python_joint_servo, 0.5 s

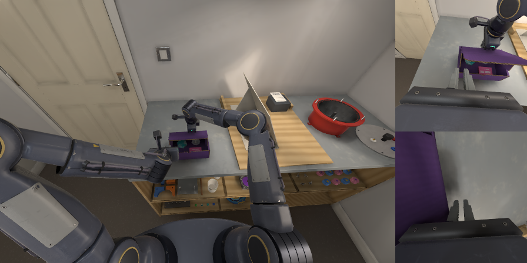R joints -3 72 36 57 -68 63 -42, 663 -16 55, 27 0 -96, 96 0 27, 11. L joints -3 24 30 136 -115 51 122, 444 100 181, 77 1 -64, 0 -100 -1, 11. Torso joints 546. Base. Head -4 48. Camera 51 -5 718, 67 -5 -74, -8 -100 0
right.servo_j([-0.047, 1.264, 0.622, 0.998, -1.193, 1.092, -0.732])
right.gripper.move(0.011)
left.servo_j([-0.057, 0.418, 0.527, 2.378, -2.002, 0.886, 2.127])
left.gripper.move(0.011)
torso.move(0.546)
base.move(0.000, 0.000, 0.000)
head.move(-0.077, 0.836)

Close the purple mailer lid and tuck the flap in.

right.servo_j([-0.047, 1.263, 0.620, 1.001, -1.195, 1.087, -0.728])
left.servo_j([-0.214, 0.487, 0.590, 2.025, -1.346, 0.932, 1.593])
